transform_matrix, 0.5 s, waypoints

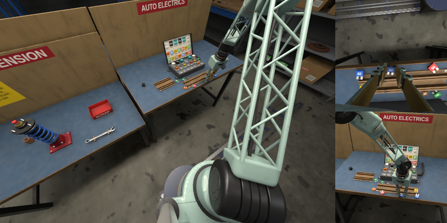R 883 -267 877, 14 5 -99, -26 96 1, 31. Base. Camera 51 203 1585, 57 -5 -82, -9 -100 0
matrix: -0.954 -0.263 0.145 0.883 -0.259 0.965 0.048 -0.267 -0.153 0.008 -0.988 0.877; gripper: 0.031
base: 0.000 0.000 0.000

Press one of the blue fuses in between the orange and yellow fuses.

matrix: -0.954 -0.263 0.145 0.883 -0.259 0.965 0.047 -0.267 -0.153 0.008 -0.988 0.878; gripper: 0.018
